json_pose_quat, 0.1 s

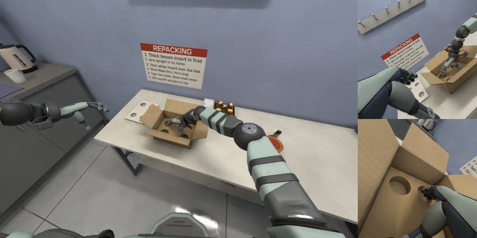R 614 48 42, -13 13 -98, 70 72 0, 81, tips 13 -24 96, 18 102 96, 3 102 97, -11 103 94. L 450 338 300, 10 -42 -90, -91 33 -25, 81, tips 13 10 103, 18 -89 104, 3 -89 105, -11 -90 102. Base. Head 2 46. Camera 136 6 645, 69 3 -72, 4 -100 0
{"right": {"position": [0.614, 0.048, 0.042], "rotation": [0.085, -0.375, -0.922, -0.035], "gripper": 0.081, "thumb": [0.013, -0.024, 0.096], "index": [0.018, 0.102, 0.096], "middle": [0.003, 0.102, 0.097], "ring": [-0.011, 0.103, 0.094]}, "left": {"position": [0.450, 0.338, 0.300], "rotation": [0.075, 0.542, -0.811, 0.207], "gripper": 0.081, "thumb": [0.013, 0.010, 0.103], "index": [0.018, -0.089, 0.104], "middle": [0.003, -0.089, 0.105], "ring": [-0.011, -0.090, 0.102]}, "base": [0.000, 0.000, 0.000], "head": [0.039, 0.802]}

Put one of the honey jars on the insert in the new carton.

{"right": {"position": [0.614, 0.047, 0.083], "index": [0.018, 0.103, 0.096]}, "left": {"position": [0.449, 0.338, 0.300]}, "head": [0.040, 0.803]}
